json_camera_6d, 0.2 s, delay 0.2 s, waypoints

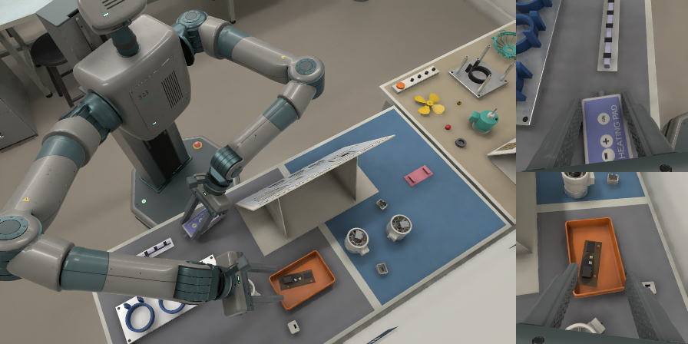R 39 278 874, 65 24 72, 21 85 -48, 60. L -202 167 1054, -47 74 49, -64 -66 39, 51. Base. Camera 1029, -4 -48 -87
{"right": {"position": [0.039, 0.278, 0.874], "rotation": [0.728, -0.464, -0.505, 0.212, 0.852, -0.478], "gripper": 0.060}, "left": {"position": [-0.202, 0.167, 1.054], "rotation": [-0.609, 0.127, -0.783, -0.638, -0.664, 0.389], "gripper": 0.051}, "base": [0.000, 0.000, 0.000]}

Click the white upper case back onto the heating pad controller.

{"right": {"position": [0.039, 0.277, 0.874], "rotation": [0.733, -0.461, -0.500, 0.208, 0.852, -0.480], "gripper": 0.060}, "left": {"position": [-0.202, 0.162, 1.045], "rotation": [-0.611, 0.128, -0.781, -0.638, -0.663, 0.391], "gripper": 0.041}, "base": [0.000, 0.000, 0.001]}
